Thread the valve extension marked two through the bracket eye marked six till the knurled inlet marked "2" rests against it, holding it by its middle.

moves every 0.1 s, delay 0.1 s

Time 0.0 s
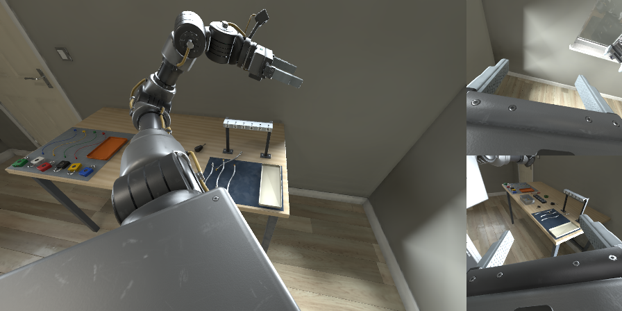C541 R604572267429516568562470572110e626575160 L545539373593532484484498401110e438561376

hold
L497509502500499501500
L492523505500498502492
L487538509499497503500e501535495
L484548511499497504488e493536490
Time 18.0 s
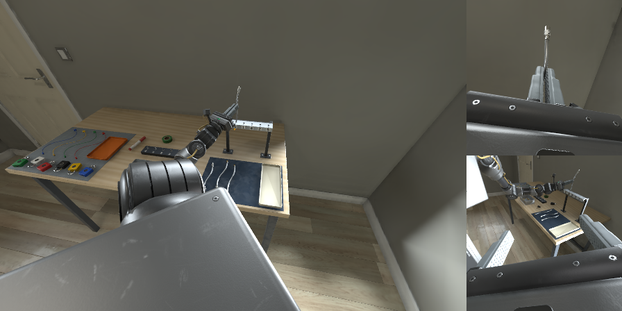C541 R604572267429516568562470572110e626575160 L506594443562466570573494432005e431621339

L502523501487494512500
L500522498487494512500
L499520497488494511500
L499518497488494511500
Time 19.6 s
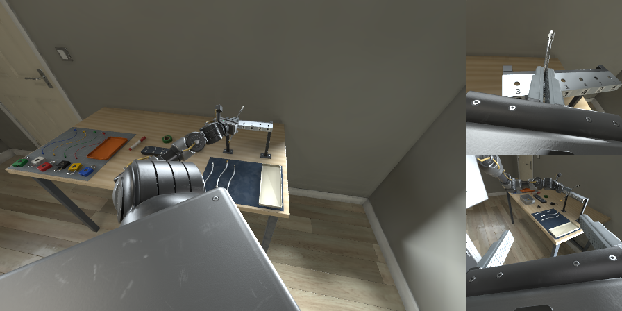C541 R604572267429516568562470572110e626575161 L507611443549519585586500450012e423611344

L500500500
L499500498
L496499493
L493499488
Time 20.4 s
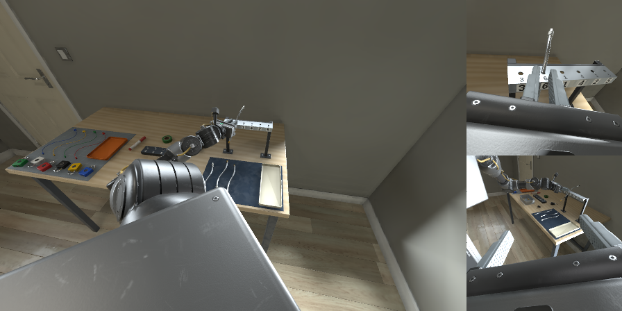C541 R604572267429516568562470572110e626575160 L502611435550518585586500450015e418613335

L489509480505500497500
L491514483506500497517
L495518490507501496500
L499520497507501495500
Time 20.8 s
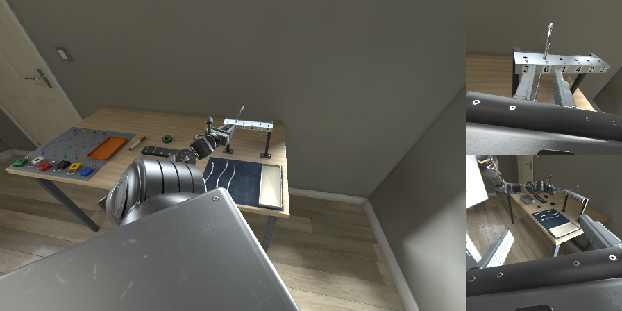C541 R604572267429516568562470572110e626575161 L498614428550511586586500449032e416618326

L504520507505500497500
L508517514
L511511519501500500500e519508512
L512506520
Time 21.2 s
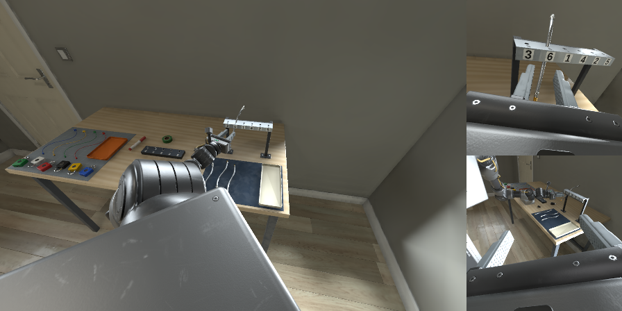C541 R604572267429516568562470572110e626575160 L500623431551502586586500449032e424626324

L511503519
L510500518
L508499514
L506499511
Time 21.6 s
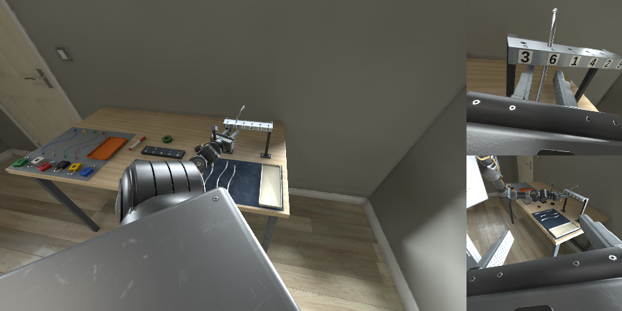C541 R604572267429516568562470572110e626575160 L504624438551502586586500449032e429626329

L503499506
hold
hold
L500499500500500500474
hold
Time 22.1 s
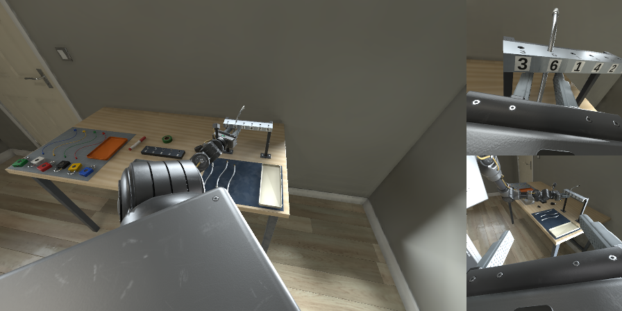C541 R604572267429516568562470572110e626575160 L506623441551502586586500449032e431626332

hold
hold
hold
hold
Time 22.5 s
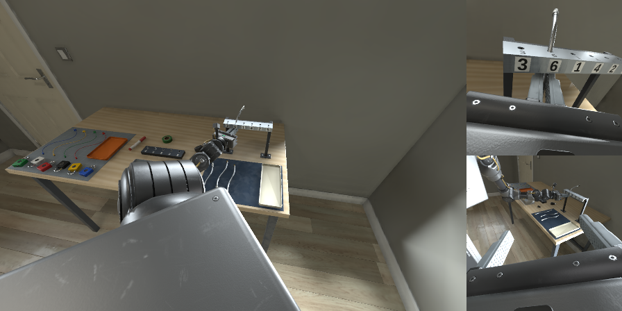C541 R604572267429516568562470572110e626575160 L506623441551502586586500449006e431626332

L500501500
L500507500
L501514500
L501521501
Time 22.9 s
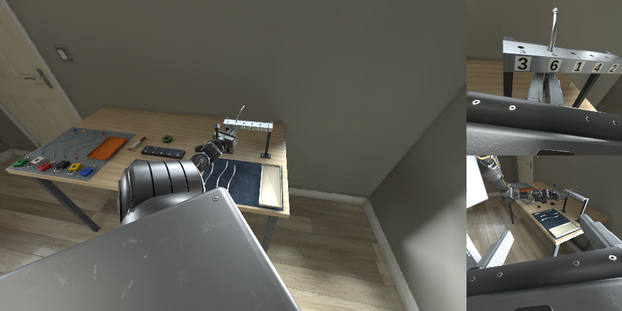C541 R604572267429516568562470572110e626575161 L506625441551502586586500449006e431626331

L501524502
L501525503
L502524503
L502523503
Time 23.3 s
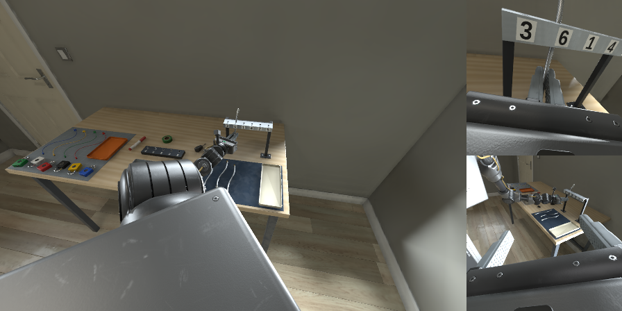C541 R604572267429516568562470572110e626575160 L506635442551502586586500449006e435629331

L502522503
L502518502
L501514501
L500511500
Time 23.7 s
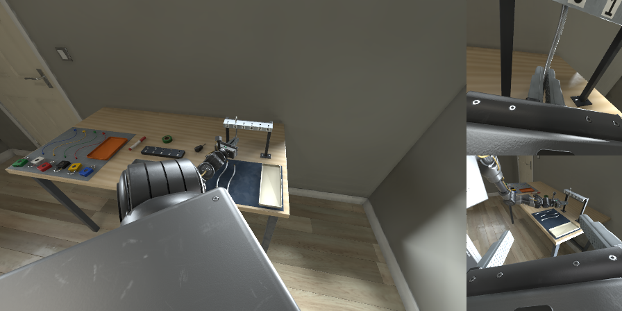C541 R604572267429516568562470572110e626575160 L507642443551501586586500449006e438630331

L500509500
L499505501
L499504500
hold
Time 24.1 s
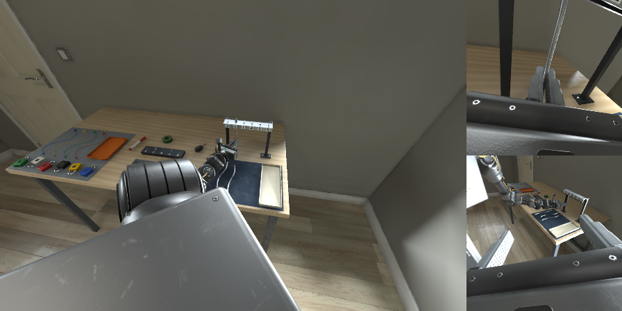C541 R604572267429516568562470572110e626576161 L507644444551501586586500449006e439631331

hold
hold
L500501501500500500500
hold
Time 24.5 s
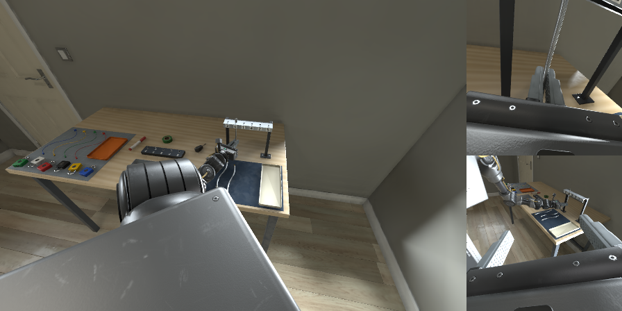C541 R604572267429516568562470572110e626576161 L507644444551501586586500449006e439631331

hold
hold
L500501499499500500526
hold
L500502500
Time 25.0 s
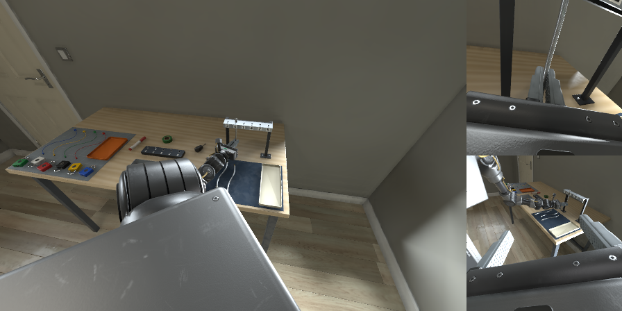C541 R604572267429516568562470572110e626576161 L507644444551500586586500449006e439631331

hold
hold
L495500491
L488501480499500500500
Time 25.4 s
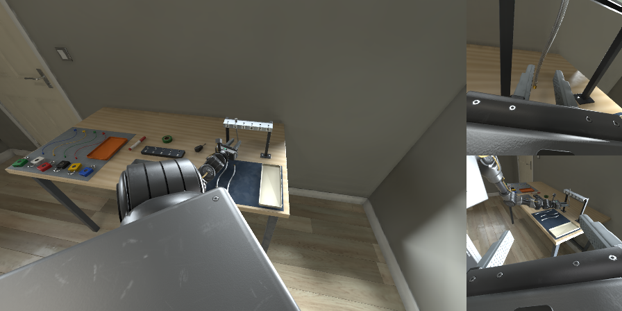C541 R604572267429516568562470572110e626575160 L507645443551501586586500449032e438631330

L482500469
L479495464
L479492464
L481491467
